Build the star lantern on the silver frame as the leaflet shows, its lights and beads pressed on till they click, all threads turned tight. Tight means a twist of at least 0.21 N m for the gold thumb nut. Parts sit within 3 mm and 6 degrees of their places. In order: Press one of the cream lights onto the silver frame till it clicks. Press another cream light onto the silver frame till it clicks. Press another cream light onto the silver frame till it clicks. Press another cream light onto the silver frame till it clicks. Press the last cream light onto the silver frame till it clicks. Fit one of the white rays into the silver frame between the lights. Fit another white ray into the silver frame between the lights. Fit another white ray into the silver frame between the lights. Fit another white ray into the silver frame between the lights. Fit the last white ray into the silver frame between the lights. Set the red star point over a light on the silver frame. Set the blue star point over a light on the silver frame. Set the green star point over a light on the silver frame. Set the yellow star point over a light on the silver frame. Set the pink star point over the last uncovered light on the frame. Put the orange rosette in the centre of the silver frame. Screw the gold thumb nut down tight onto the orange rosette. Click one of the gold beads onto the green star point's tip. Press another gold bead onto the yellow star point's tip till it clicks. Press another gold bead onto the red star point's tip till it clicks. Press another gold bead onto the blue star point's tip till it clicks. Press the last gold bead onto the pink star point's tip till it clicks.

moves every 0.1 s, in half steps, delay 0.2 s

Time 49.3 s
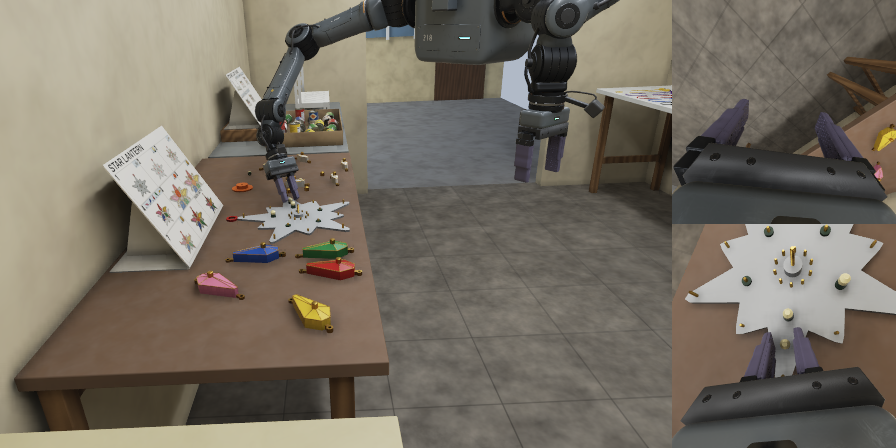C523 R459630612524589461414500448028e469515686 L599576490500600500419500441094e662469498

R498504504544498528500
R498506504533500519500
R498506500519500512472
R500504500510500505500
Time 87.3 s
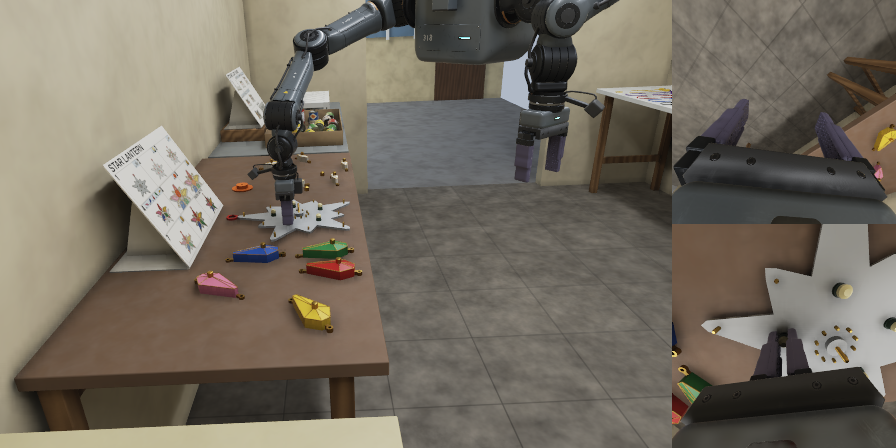C523 R461631568500600500498500600013e480520626 L599576489500600500419500441094e662469498

hold
hold
R500504500
R500508500500500500515
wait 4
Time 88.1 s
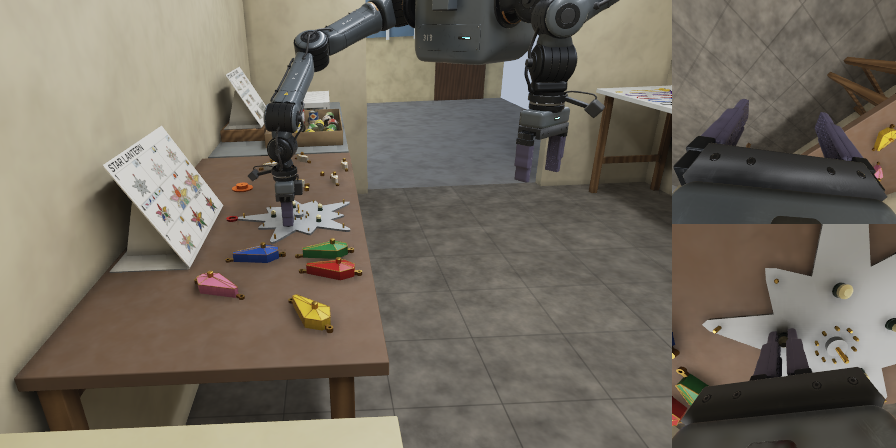C523 R461632568500600500498500600015e481521626 L599576489500600500419500441094e662469498

hold
R500488500
R500470500
R498446502
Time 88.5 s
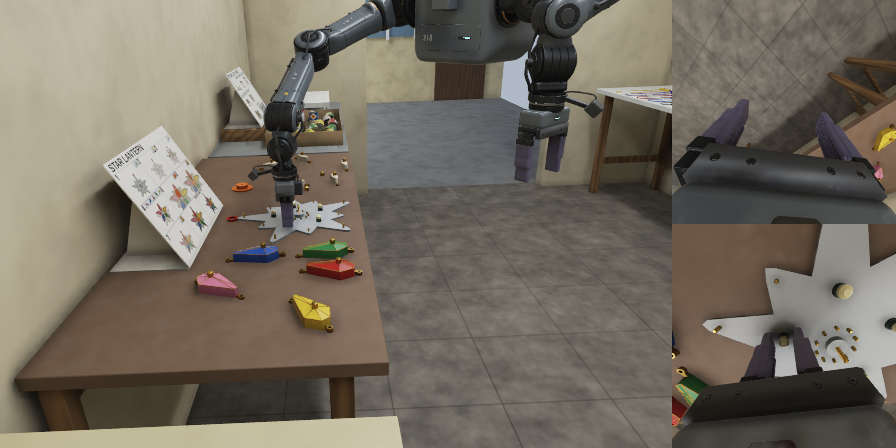C523 R461631568500600500498500600028e480520627 L599576489500600500419500441094e662469498

R497430508500504500500
R500434530500516500500
R499452558502530498500
R499474590502546498500e463482591
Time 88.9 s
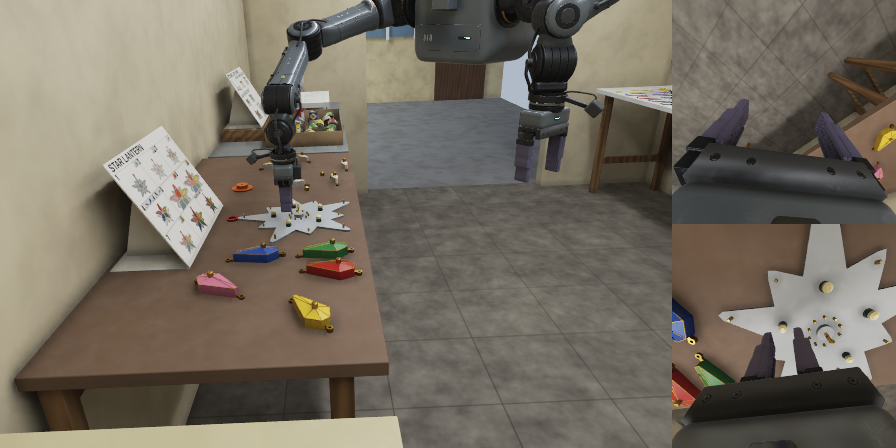C523 R461619569499600499501501600028e476514631 L599576489500600500419500441094e662469498

R495490610500558500500
R496500622500562498500
R498502622500564498500
R496502620500564500500
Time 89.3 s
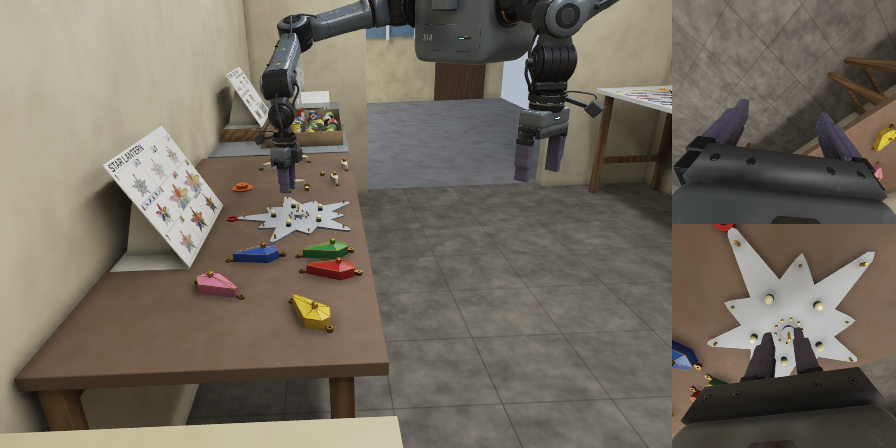C523 R460614594500600500543500590028e466510658 L599576490500600500419500441094e662469498

R496502620500564500500
R496500620500564498500
R496500620500564498500e519484608
R496502620500564500500
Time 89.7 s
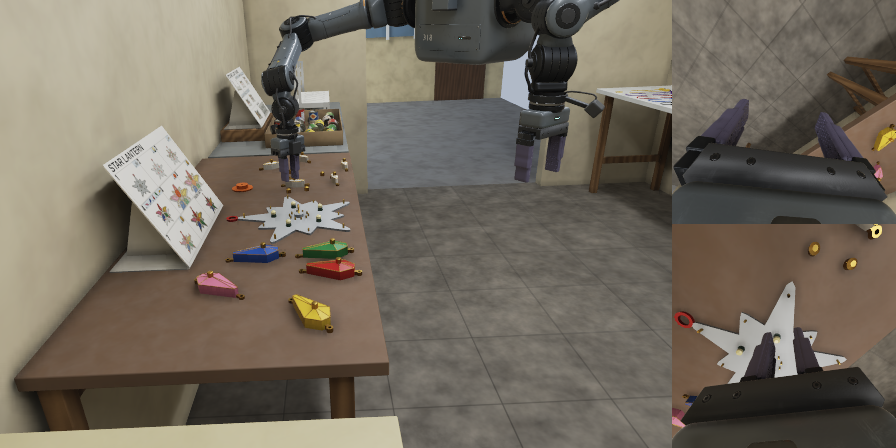C523 R459614621500600500581500558028e468510685 L599576489500600500419500441094e662469498

R496502620500562500500
R497508616500560498500
R497516606500554498500
R498520578500540500500
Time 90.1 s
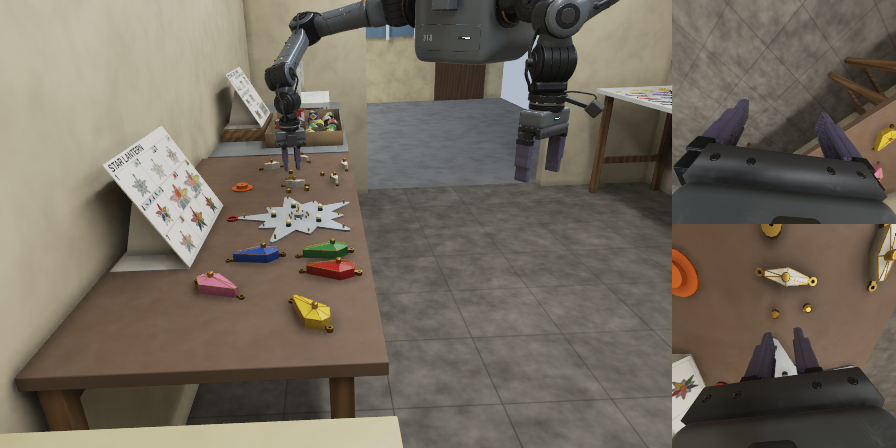C523 R459615647500600500599500513028e475507708 L599576490500600500419500441094e662469498

R498520548500526500500
R498512520500512500500
R500504506
hold
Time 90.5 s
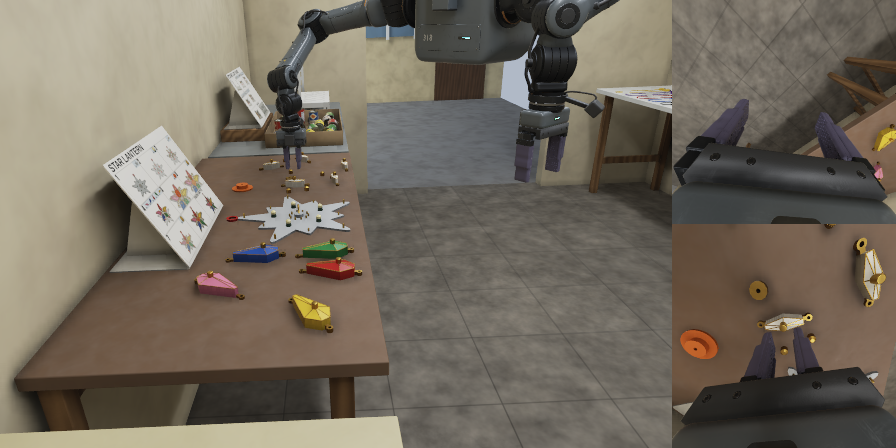C523 R458618659500600500600500491028e480506716 L599576489500600500419500441094e662469498

hold
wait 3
R500508498
R498518496
R500530498
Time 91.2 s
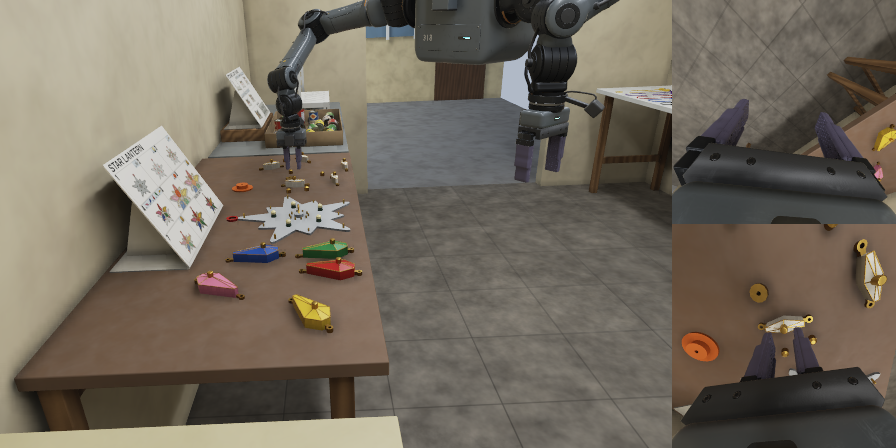C523 R458619659500600500600500492028e480506716 L599576490500600500419500441094e662469498

R500536500
R500532500
R500522500
hold
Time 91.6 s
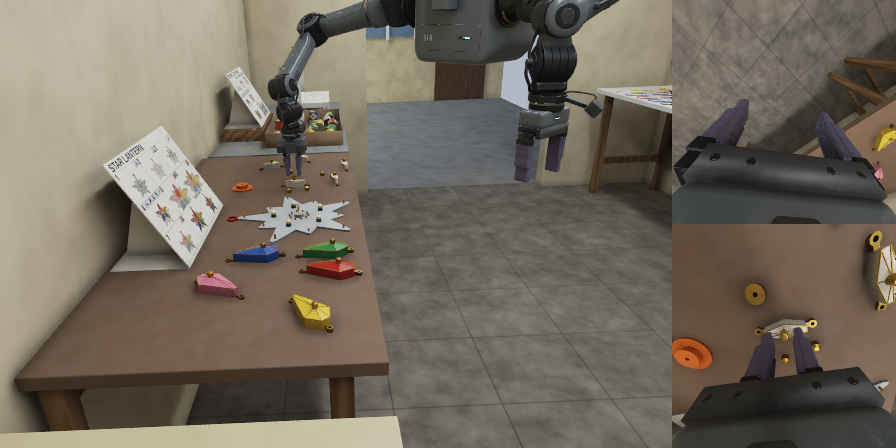C523 R458625659500600500600500492028e479509714 L599576490500600500419500441094e662469498

hold
R500500500500500500472
hold
hold
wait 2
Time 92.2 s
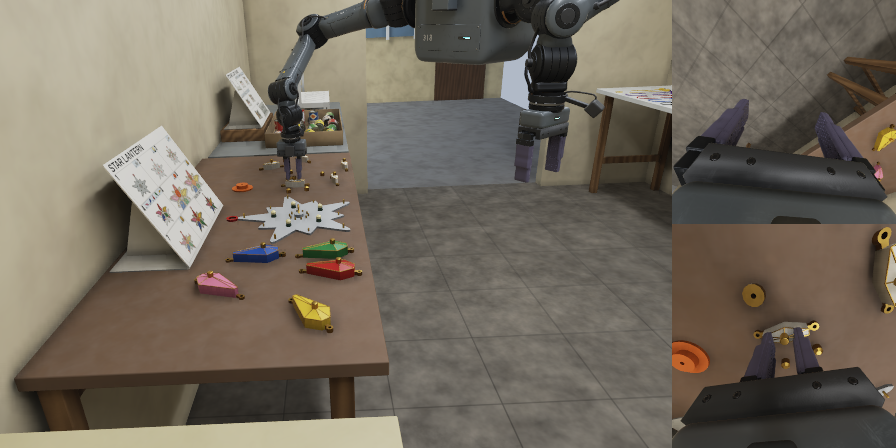C523 R458627659500600500600500492028e478510712 L599576489500600500419500441094e662469498

hold
hold
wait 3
R500486500
R500466498
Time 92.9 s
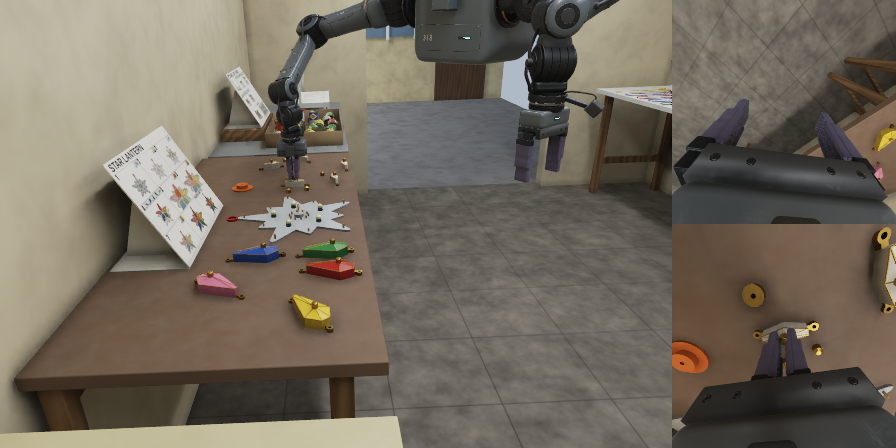C523 R458627659500600500600500492011e478510712 L599576489500600500419500441094e662469498

R499442488500504500500
R496430472500508500500
R493444437500516500500e478490468
R490464403500524500500e461502433
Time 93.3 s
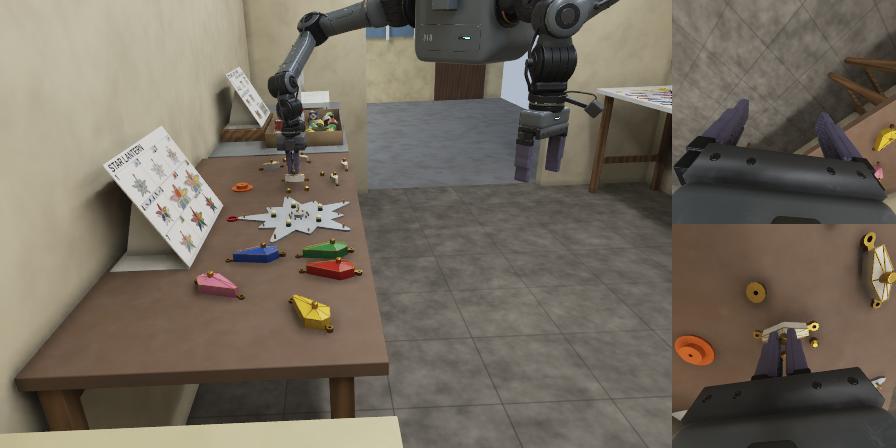C523 R458620658500600500600500490011e479507715 L599576490500600500419500441094e662469498

R490484381502530498500
R488496375502532498500
R488500371500532500500
R488500371498532502500
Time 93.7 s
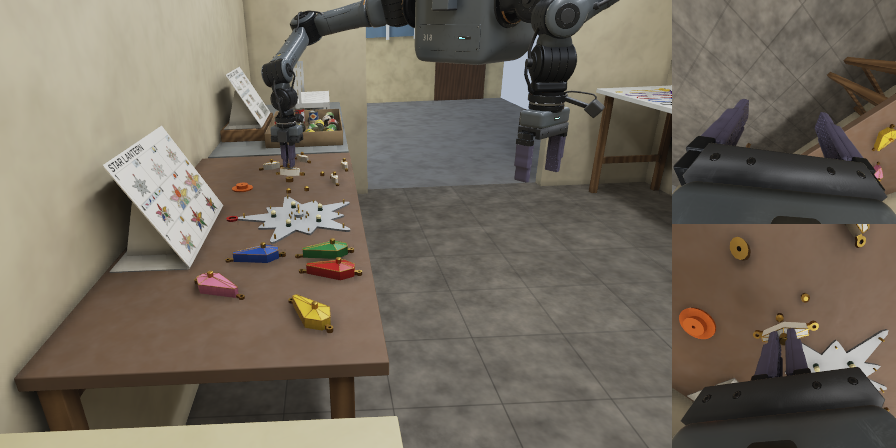C523 R456611635500600500595500470011e470509695 L599576489500600500419500441094e662469498

R490504377500532502500
R489510385500530500500e493514385
R491516413500522500500e501512410
R494518445500514500500
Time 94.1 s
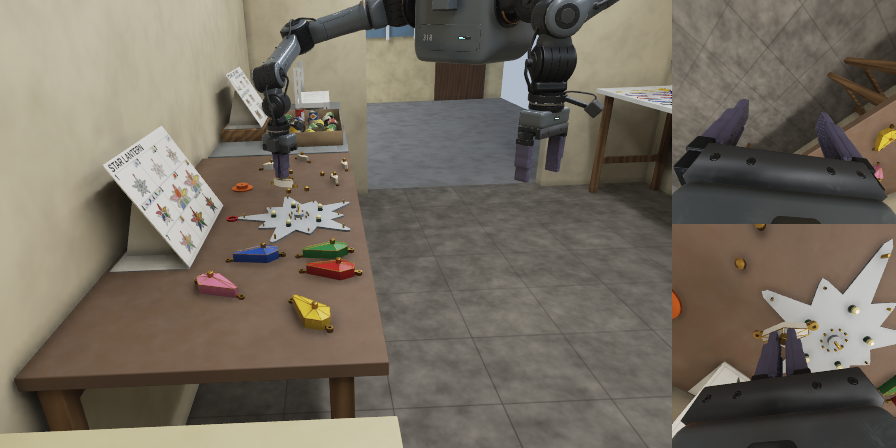C523 R453612607500600500585500448011e467514669 L599576490500600500419500441094e662469498

R500514478
R500504494
hold
hold
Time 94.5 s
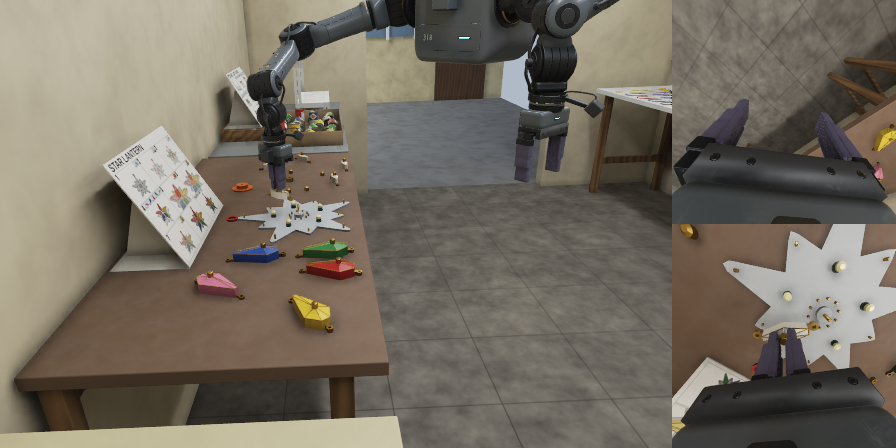C523 R452615597501600500580500440011e468516661 L599576489500600500419500441094e662469498

hold
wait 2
R498506500
R498512498
R500524498
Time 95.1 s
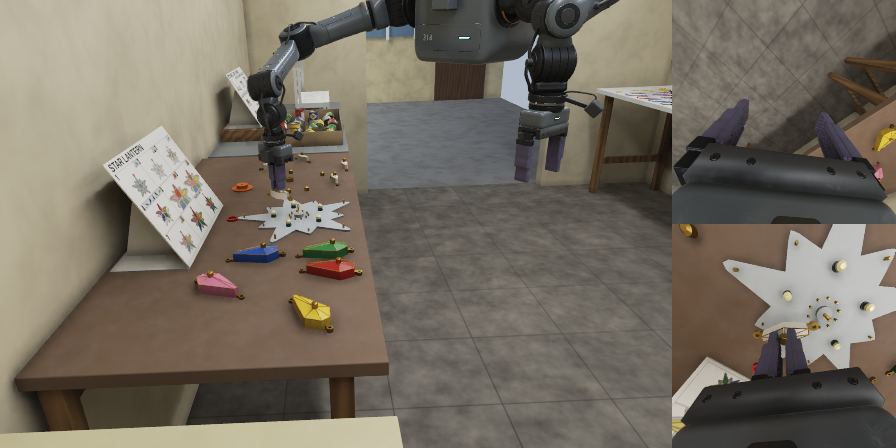C523 R452615597500600500580500440011e468516661 L599576489500600500419500441094e662469498

R500534500
R502534500
R502528500
R498520500
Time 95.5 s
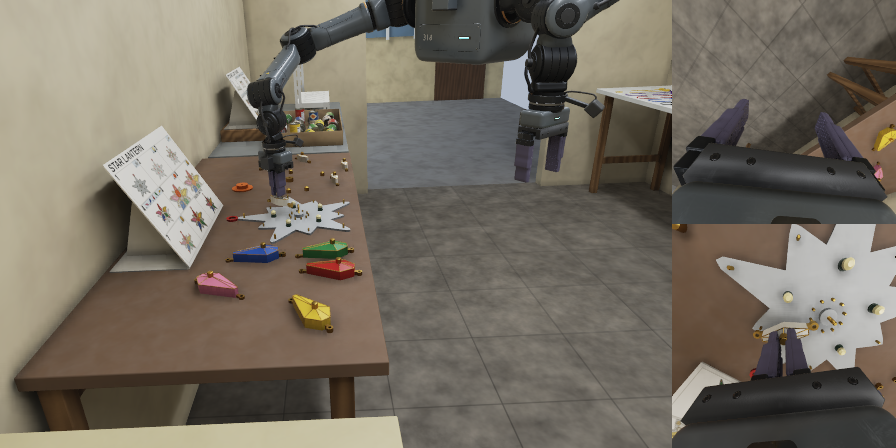C523 R452622596500600500580500440011e469520659 L599576489500600500419500441094e662469498

R498516500
R500512500
R500508500
hold
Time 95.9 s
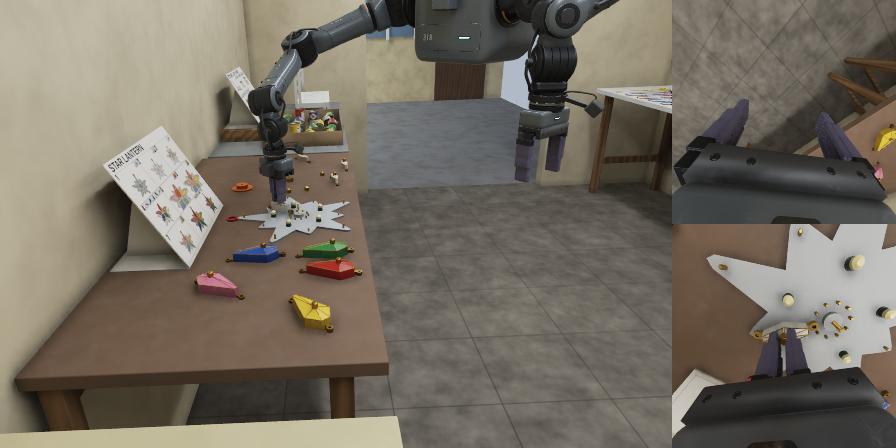C523 R452626596500600500580500440011e470522658 L599576489500600500419500441094e662469498

hold
R500502500500500500517
hold
hold
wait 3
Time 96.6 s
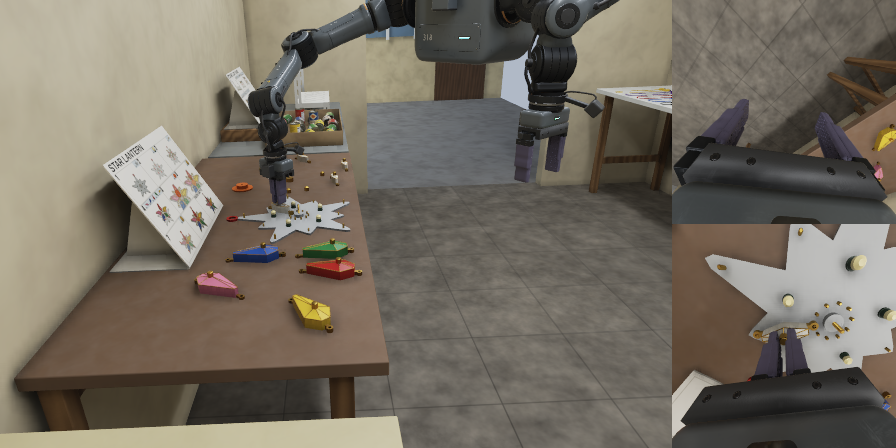C523 R452626596500600500580500440020e470522658 L599576489500600500419500441094e662469498

hold
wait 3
R500488500
R500472502
R497454512500498502500
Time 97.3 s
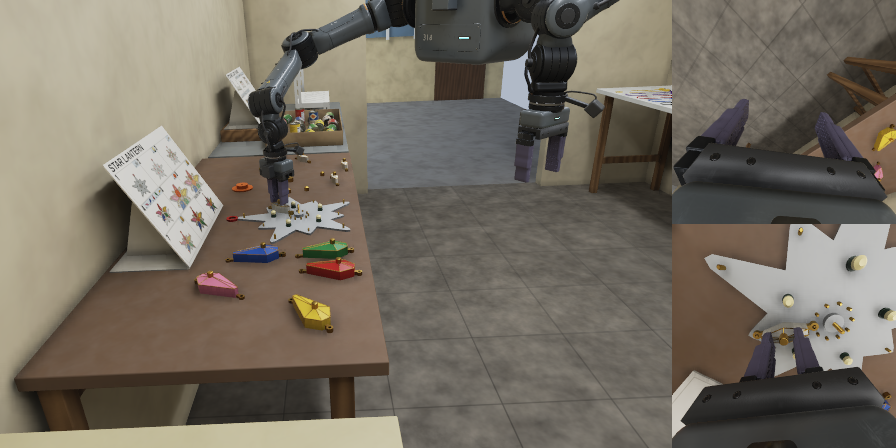C523 R452625597500600500580500440028e470521659 L599576489500600500419500441094e662469498

R494446528500492500500
R489458557500486500500
R485478587500478500500e491470582
R483492607500474500500
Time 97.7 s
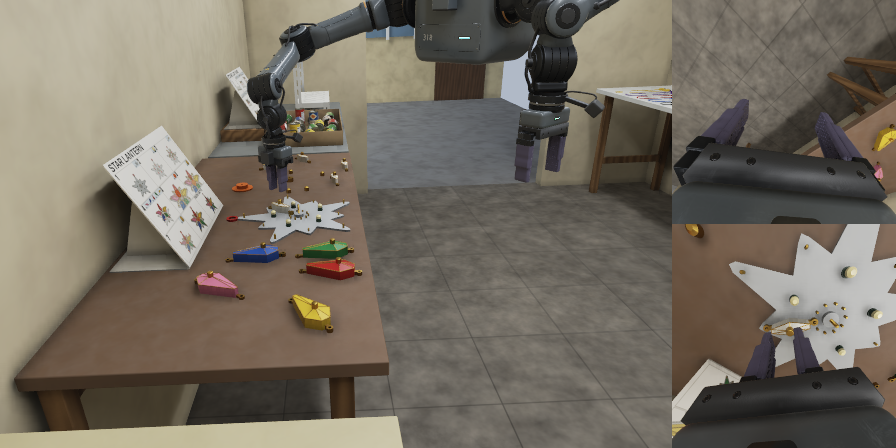C523 R451615603500600500584500445028e467516668 L599576489500600500419500441094e662469498

R481498615500472498500
R481502617500470498500
R479502617500470500500
R479500617500472500500
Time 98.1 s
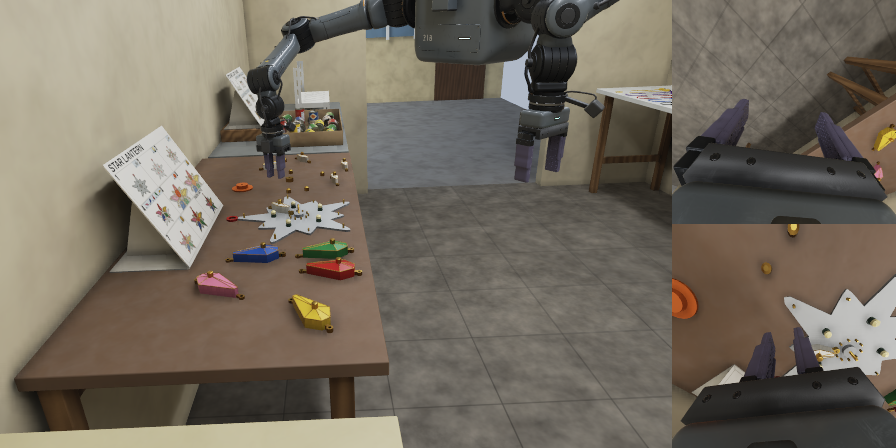C523 R447614628500600500593500465028e469511689 L599576489500600500419500441094e662469498

R480500617500472500500
R481500615500472500500e530472575
R480500617500470500500
R479498615500470500500
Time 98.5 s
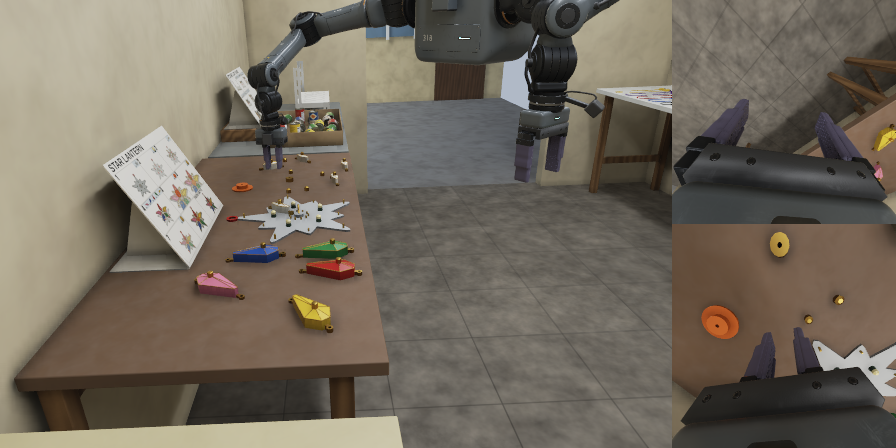C523 R442614654500600500599500486028e475506708 L599576490500600500419500441094e662469498

R479500617502472500500
R479500617500472500500
R479500617500470500500
R480500617500470500500
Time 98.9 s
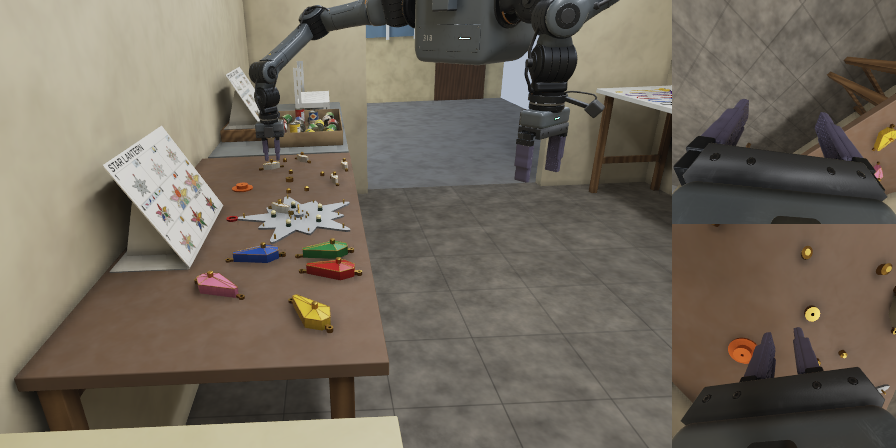C523 R438614677500600500600500506028e480503718 L599576489500600500419500441094e662469498

R481502615500472502500
R481508611500472502500
R482516601502474500500
R486520575502482500500
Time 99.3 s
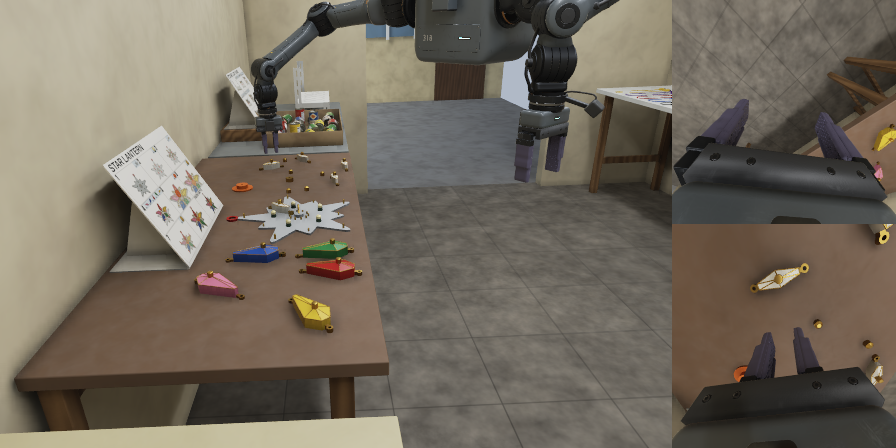C523 R434614703500600500596500528028e487500727 L599576490500600500419500441094e662469498

R490520545500488500500
R496512520
hold
hold
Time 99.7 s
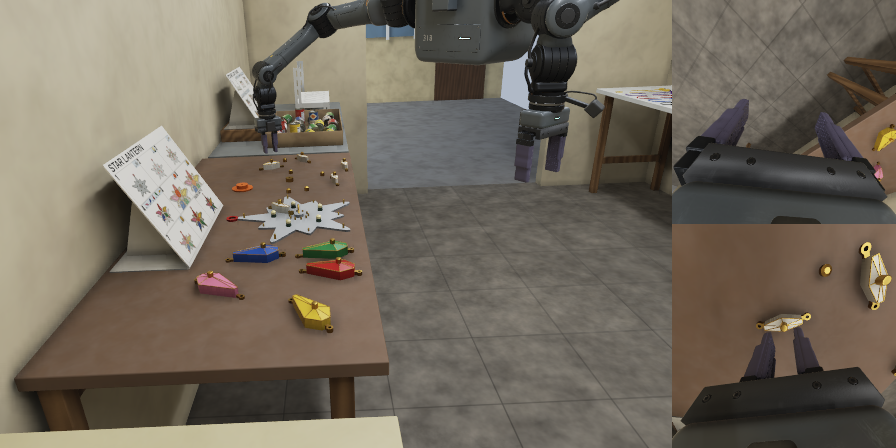C523 R431618717500600500592500540028e488501727 L599576489500600500419500441094e662469498

hold
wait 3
R500508500
R500518500
R500530498
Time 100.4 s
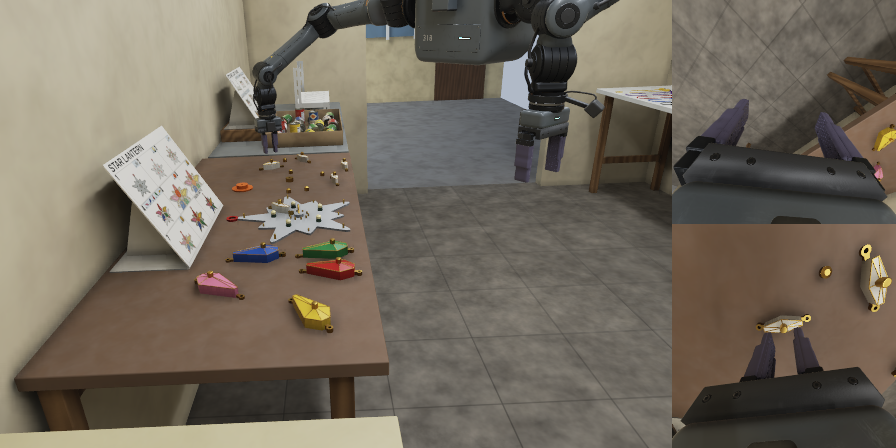C523 R431618717500600500592500540028e488502727 L599576490500600500419500441094e662469498

R500538498
R500532500
R500522500e491506487
hold
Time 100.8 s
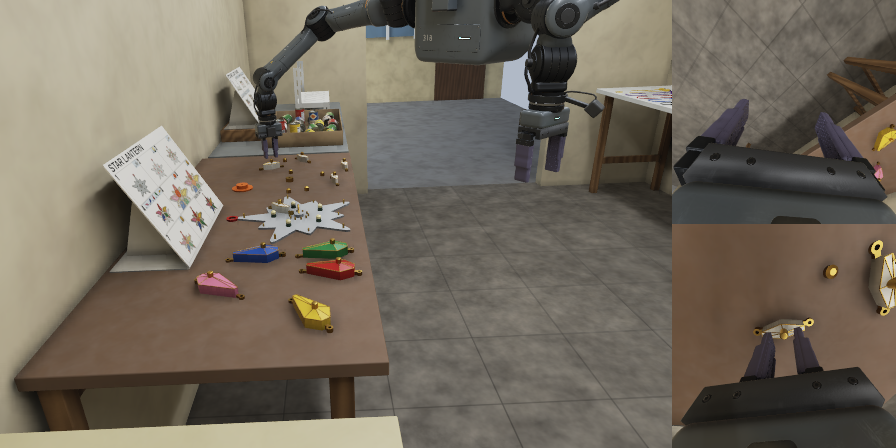C523 R431625717501600500592499540028e485505723 L599576489500600500419500441094e662469498

R498502498
hold
R500500500500500500471
hold
hold
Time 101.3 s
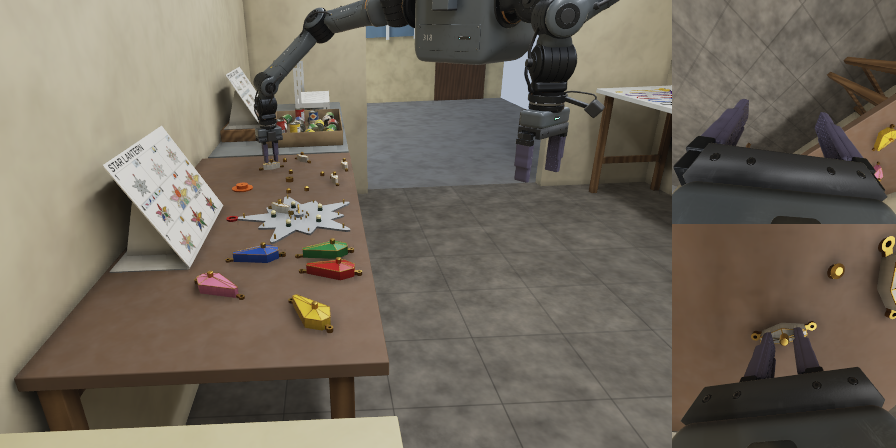C523 R431627717500600500592500540028e485505722 L599576489500600500419500441094e662469498

hold
hold
hold
hold
hold
